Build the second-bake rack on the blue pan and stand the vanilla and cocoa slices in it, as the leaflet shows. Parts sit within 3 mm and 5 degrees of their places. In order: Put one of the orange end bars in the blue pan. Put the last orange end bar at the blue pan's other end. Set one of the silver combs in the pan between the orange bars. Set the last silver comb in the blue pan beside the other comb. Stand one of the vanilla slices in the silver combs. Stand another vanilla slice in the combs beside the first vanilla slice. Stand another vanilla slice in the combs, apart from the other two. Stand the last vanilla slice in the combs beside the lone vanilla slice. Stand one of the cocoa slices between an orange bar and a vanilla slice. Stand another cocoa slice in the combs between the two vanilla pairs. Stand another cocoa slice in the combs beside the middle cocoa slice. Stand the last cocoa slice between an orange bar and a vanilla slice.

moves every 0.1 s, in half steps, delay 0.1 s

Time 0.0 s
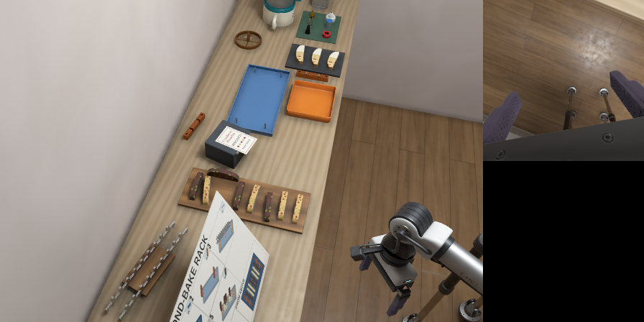C551 R585755370492599486466511593110e661710325

hold
B501499499
B504495497
B508490495
B513485492
B517480489
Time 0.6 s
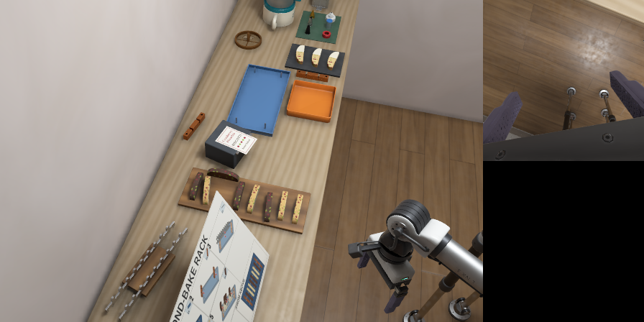C551 R584755373492599486467511594110e659710327

B522475487
B525471485
B528467483
B531464480
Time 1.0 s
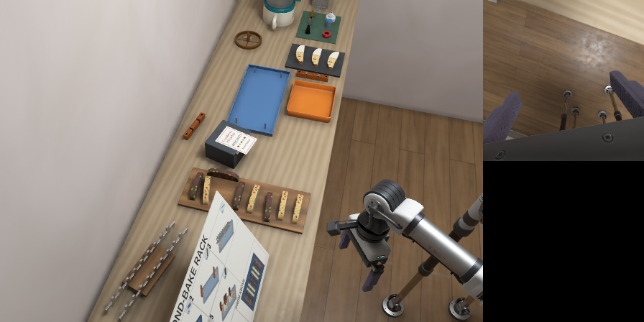C551 R573755387492599486470511595110e646710338

B533460478
B535458477
B537455477
B539454476
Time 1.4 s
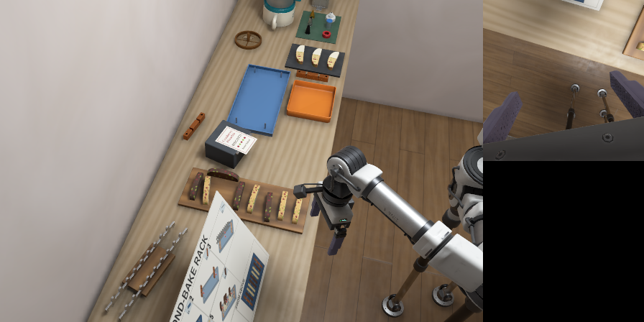C551 R556755410491599487476511596110e627710357

B540453475
B540453474
B539453474
B538453475
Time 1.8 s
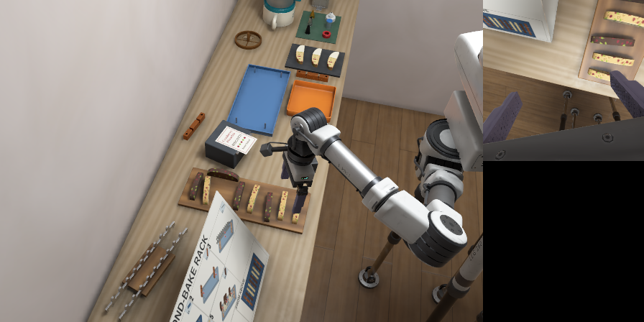C551 R538755440490599487482511598110e604710382

B538454476
B537457477
B534460478
B531463480
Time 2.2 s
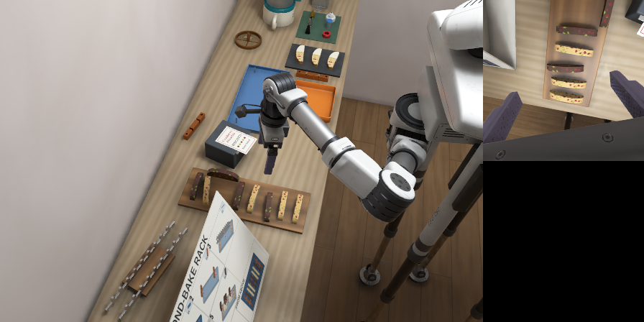C551 R522755470489599488489511599110e584710407

B529465482
B526469484
B522474486
B518479488
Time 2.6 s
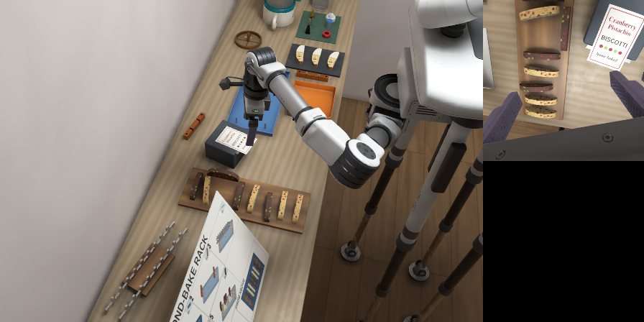C551 R511755494489599489494511599110e570710428

B514483491
B510488494
B506493496
hold
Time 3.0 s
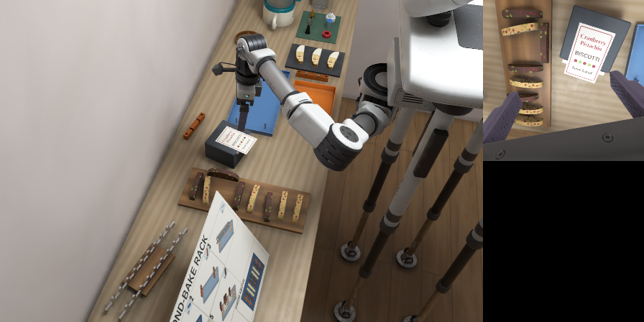C551 R506755506488599489497511599110e564710439

hold
hold
hold
hold
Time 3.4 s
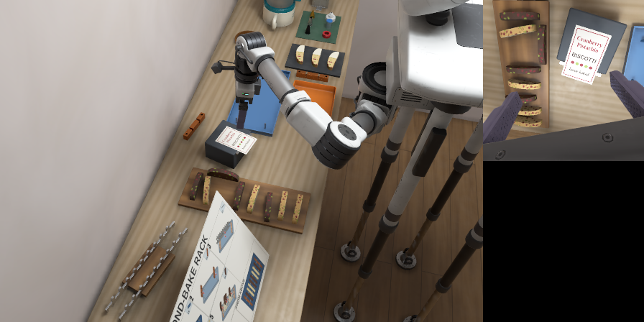C551 R506755507488599489498511599110e563710440

R528494540503502503487
R554488581508506506473
R570484605510508507500
R570486603510508507460e470484532
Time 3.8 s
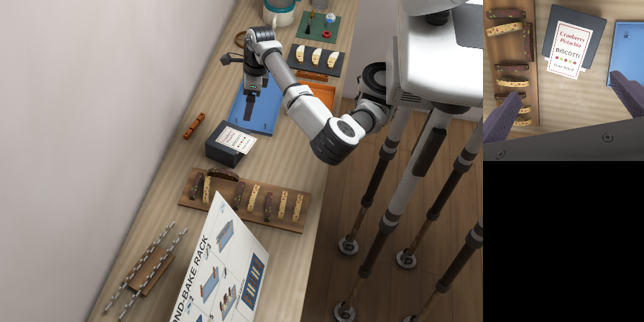C551 R513753518486599493500507600110e562708441

R570490603510508507500e449504539
R568496601508506506500e442502546
R568504601507506507500e433502560
R568510601504506507500e430498574
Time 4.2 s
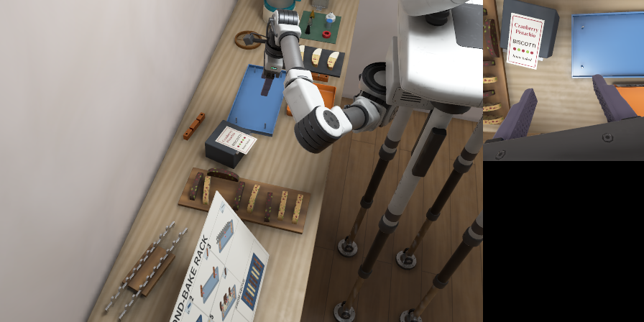C551 R526752538480598499504502600070e553707449

R568518601504506507500e418510591
R567524600503506506500e427498605
R568526598503506506500e428504618
R568526598501506507500e441496628
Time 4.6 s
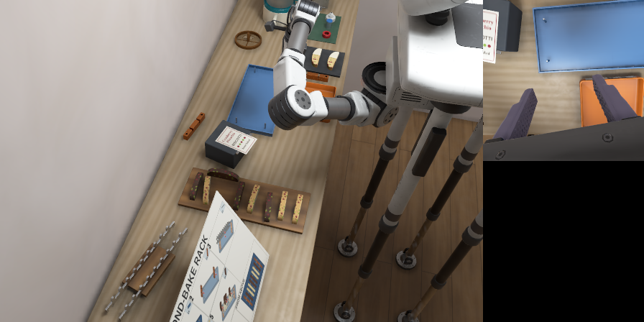C551 R540756559476597502508500600070e538707467

R568526598501506507500e446506642
R567524600501506507500e462500647
R568522601501506507500e473502652
R568520601501506507500e486506654
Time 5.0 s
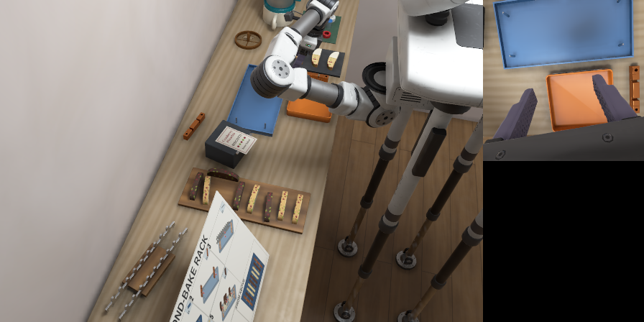C551 R554761579471596503512500599070e527707495

R570520600503506506500e503504649
R570520600503506506500e520494640
R570518600503506509500e535486636
R565516595503506509500
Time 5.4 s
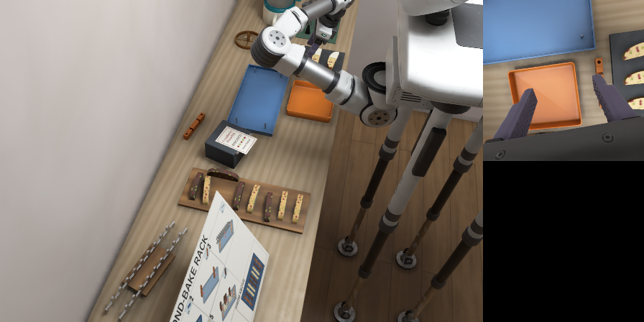C551 R568765600466594505516500599070e527706525

R542510563
R515504524
R500500500501502499500
hold
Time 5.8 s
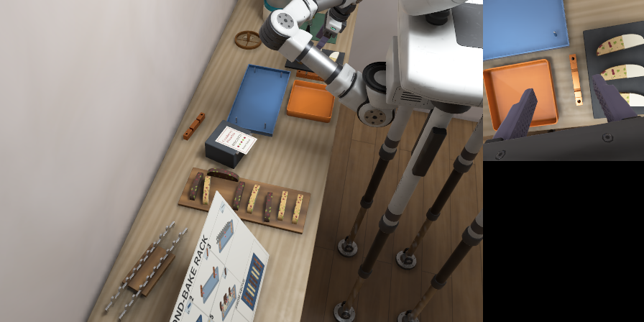C551 R575767610464593506518500598070e533705543

hold
R499536507500502500490
R497572511500504500481
R497594514500506500500
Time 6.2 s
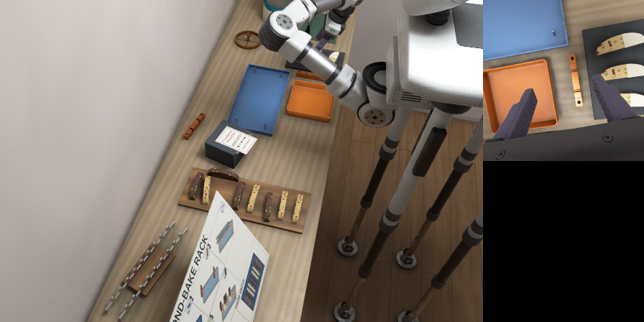C551 R575771611464593507519500598070e532706543

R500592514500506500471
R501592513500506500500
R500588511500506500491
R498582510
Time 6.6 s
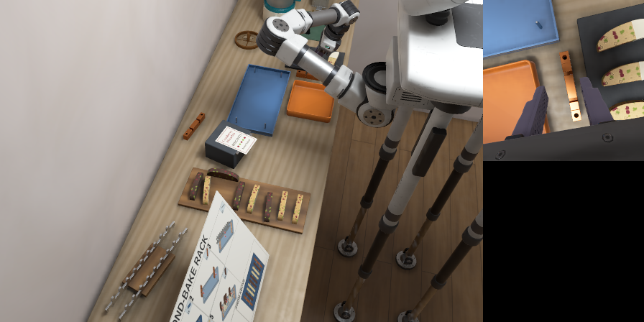C551 R574790614464593508523500597040e531714548

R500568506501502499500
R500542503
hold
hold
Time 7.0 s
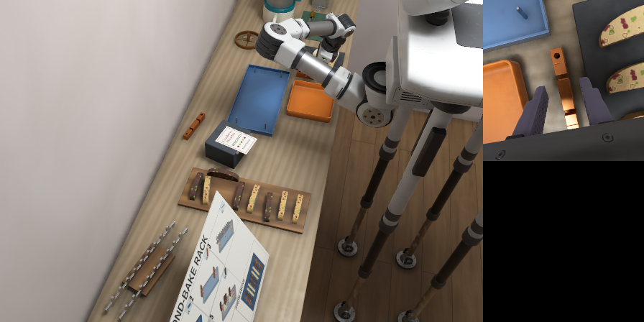C551 R574802615465593509525500597041e530721552

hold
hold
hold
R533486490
